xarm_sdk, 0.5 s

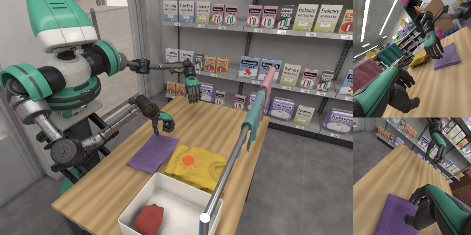R 491 83 66, 0 -3 -100, 19 98 -3, 34, tips 15 23 124, 21 71 125, 4 72 125, -13 72 122, -28 73 109. L 530 335 117, 23 -35 -91, -52 75 -42, 34, tips 14 -23 124, 21 -72 126, 4 -71 126, -13 -72 122, -28 -74 109. Base. Camera 932 -590 666, -39 74 -55, 89 46 -2
right.set_servo_cartesian([491.3, 82.8, 66.2, -178.1, 0.5, 169.0])
right.set_gripper_position(298)
right.move_thumb(14.9, 22.8, 124.4)
right.move_index(20.9, 71.2, 125.1)
right.move_middle(4.2, 71.7, 125.2)
right.move_ring(-12.7, 72.2, 121.8)
right.move_little(-27.6, 73.3, 109.3)
left.set_servo_cartesian([530.4, 335.2, 117.1, -155.3, -0.5, -145.6])
left.set_gripper_position(300)
left.move_thumb(14.4, -22.6, 124.3)
left.move_index(21.0, -71.6, 125.7)
left.move_middle(4.3, -71.3, 125.6)
left.move_ring(-12.7, -72.4, 121.8)
left.move_little(-27.9, -73.7, 109.4)
base.move(0.0, 0.0, 0.0)

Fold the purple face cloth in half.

right.set_servo_cartesian([497.6, 113.1, 44.8, -177.3, 0.1, 178.1])
right.set_gripper_position(296)
right.move_thumb(15.0, 22.6, 124.4)
right.move_middle(3.9, 71.3, 125.2)
right.move_ring(-12.7, 72.2, 121.7)
right.move_little(-27.8, 72.8, 109.2)
left.set_servo_cartesian([530.7, 335.3, 117.0, -155.2, -0.5, -145.7])
left.set_gripper_position(301)
left.move_thumb(14.5, -22.4, 124.3)
left.move_index(20.9, -71.6, 125.7)
left.move_middle(4.4, -71.4, 125.5)
left.move_ring(-12.7, -72.5, 121.8)
left.move_little(-27.9, -73.1, 109.4)
